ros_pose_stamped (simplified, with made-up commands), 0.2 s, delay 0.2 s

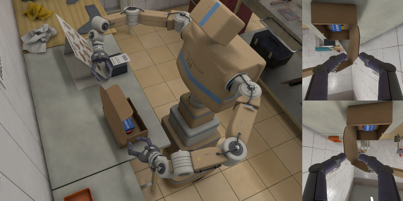R 536 -206 196, 20 87 -46, -98 21 -2, 27, tips 0 -22 146, 0 21 146. L 538 206 196, 19 -87 -46, 98 19 3, 26, tips 0 22 146, 0 -21 147. Base. Camera 741 679 1189, -30 -52 -80, -90 44 5
right_pose: {position: {x: 0.5356, y: -0.2064, z: 0.1957}, orientation: {x: -0.541, y: 0.659, z: 0.320, w: 0.412}}
right_gripper: {position: 0.0266}
right_thumb: {thumb_x: 0.0000, thumb_y: -0.0219, thumb_z: 0.1457}
right_index: {index_x: 0.0000, index_y: 0.0213, index_z: 0.1462}
left_pose: {position: {x: 0.5384, y: 0.2064, z: 0.1962}, orientation: {x: 0.550, y: 0.654, z: -0.319, w: 0.411}}
left_gripper: {position: 0.0258}
left_thumb: {thumb_x: 0.0000, thumb_y: 0.0218, thumb_z: 0.1462}
left_index: {index_x: 0.0000, index_y: -0.0207, index_z: 0.1469}
base: {forward: 0.0000, left: 0.0000, turn_left: 0.000}

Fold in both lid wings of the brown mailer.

right_pose: {position: {x: 0.5376, y: -0.2059, z: 0.1921}, orientation: {x: -0.535, y: 0.670, z: 0.325, w: 0.399}}
right_gripper: {position: 0.0269}
right_thumb: {thumb_x: 0.0000, thumb_y: -0.0222, thumb_z: 0.1457}
right_index: {index_x: 0.0000, index_y: 0.0214, index_z: 0.1462}
left_pose: {position: {x: 0.5415, y: 0.2050, z: 0.1927}, orientation: {x: 0.543, y: 0.665, z: -0.324, w: 0.398}}
left_gripper: {position: 0.0261}
left_thumb: {thumb_x: 0.0000, thumb_y: 0.0221, thumb_z: 0.1463}
left_index: {index_x: 0.0000, index_y: -0.0208, index_z: 0.1469}
base: {forward: 0.0000, left: 0.0001, turn_left: -0.001}
